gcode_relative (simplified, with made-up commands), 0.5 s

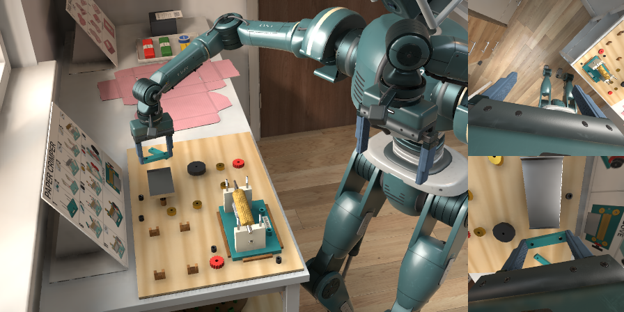R 411 -538 100, 1 -1 -100, 95 -31 1, 74. L 405 217 478, 0 0 -100, 0 -100 0, 110. Base. Camera 1103 657 1065, -51 -63 -58, -75 66 -4

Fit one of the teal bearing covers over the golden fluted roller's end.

T1 G91 G1 X-28.4 Y103.9 Z31.2 A0.1 B0.2 C-4.5 S62.5
